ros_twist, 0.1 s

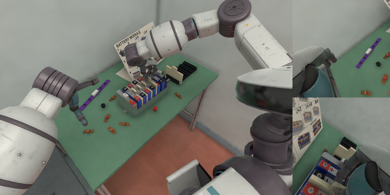R 780 -57 160, 0 -1 -100, 25 -97 1, 7, tips 21 43 153, 34 70 155, 9 71 154. L 600 381 329, 1 0 -100, -99 -15 -1, 119, tips 21 36 139, 30 -151 139, 6 -151 140. Base. Camera 101 331 850, 58 -32 -75, -50 -87 -2

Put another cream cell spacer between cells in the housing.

right_twist: {linear: {x: -0.002, y: -0.002, z: -0.064}, angular: {x: 0.00, y: 0.00, z: 0.00}}
right_gripper: {position: 0.000}
right_thumb: {thumb_x: 0.000, thumb_y: 0.000, thumb_z: 0.000}
right_index: {index_x: 0.000, index_y: 0.000, index_z: 0.000}
right_middle: {middle_x: 0.000, middle_y: 0.000, middle_z: 0.000}
left_twist: {linear: {x: 0.000, y: 0.000, z: 0.000}, angular: {x: 0.00, y: 0.00, z: 0.00}}
left_gripper: {position: 0.119}
left_thumb: {thumb_x: 0.000, thumb_y: 0.000, thumb_z: 0.000}
left_index: {index_x: 0.000, index_y: 0.000, index_z: 0.000}
left_middle: {middle_x: 0.000, middle_y: 0.000, middle_z: 0.000}
cmd_vel: {linear: {x: 0.000, y: 0.000}, angular: {z: 0.00}}
